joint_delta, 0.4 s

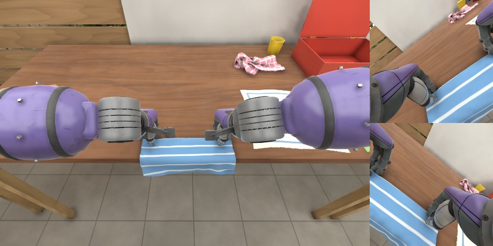R joints 125 44 -115 125 -142 67 -87, 491 -102 15, 0 0 -100, 100 9 0, 2, tips 15 37 124, 21 54 125, 4 54 125, -12 50 122. L joints 108 44 -95 124 36 -80 87, 491 93 16, 0 0 -100, -100 0 0, 7, tips 15 -36 125, 21 -57 125, 4 -58 126, -13 -58 121. Torso joints 330. Base. Head 0 49. Camera 190 0 428, 66 0 -75, 0 -100 0

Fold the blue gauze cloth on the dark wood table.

R499487506445518468469499t500501500i500501500m500500500r500500500 L501488509448510528470496t500497499i500500500m500501500r500500500 B500500500
